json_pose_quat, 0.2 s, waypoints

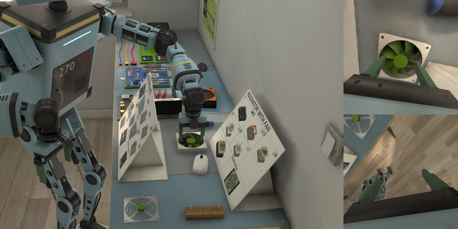R 329 -421 206, -1 0 -100, -1 -100 0, 110. L 561 157 36, 0 0 -100, 85 52 0, 80. Base. Camera 1070 -1150 1021, -36 77 -53, 90 43 2
{"right": {"position": [0.329, -0.421, 0.206], "rotation": [0.001, -1.000, 0.004, 0.005], "gripper": 0.110}, "left": {"position": [0.561, 0.157, 0.036], "rotation": [0.000, 0.489, 0.872, -0.001], "gripper": 0.080}, "base": [0.000, 0.000, 0.000]}

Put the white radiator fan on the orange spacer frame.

{"right": {"position": [0.329, -0.422, 0.206]}, "left": {"position": [0.561, 0.157, 0.034]}}
